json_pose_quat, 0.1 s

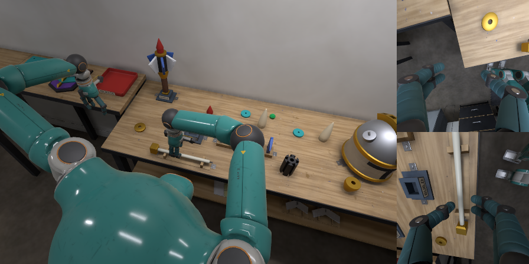R 397 182 103, 14 5 -99, -95 -28 -15, 29, tips 0 -23 145, 12 23 147, -12 23 147. L 333 574 197, 1 0 -100, 0 -100 0, 68, tips 0 43 146, 12 -42 147, -12 -42 147. Base. Camera -74 -215 948, 54 34 -77, 53 -85 0
{"right": {"position": [0.397, 0.182, 0.103], "rotation": [0.065, -0.798, 0.598, -0.042], "gripper": 0.029, "thumb": [0.000, -0.023, 0.145], "index": [0.012, 0.023, 0.147], "middle": [-0.012, 0.023, 0.147]}, "left": {"position": [0.333, 0.574, 0.197], "rotation": [0.002, -1.000, -0.001, -0.006], "gripper": 0.068, "thumb": [0.000, 0.043, 0.146], "index": [0.012, -0.042, 0.147], "middle": [-0.012, -0.042, 0.147]}, "base": [0.000, 0.000, 0.000]}

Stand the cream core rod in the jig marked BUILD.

{"right": {"position": [0.406, 0.177, 0.099], "rotation": [0.059, -0.796, 0.601, -0.049], "gripper": 0.030, "thumb": [0.000, -0.024, 0.145], "index": [0.012, 0.023, 0.146], "middle": [-0.012, 0.023, 0.146]}}
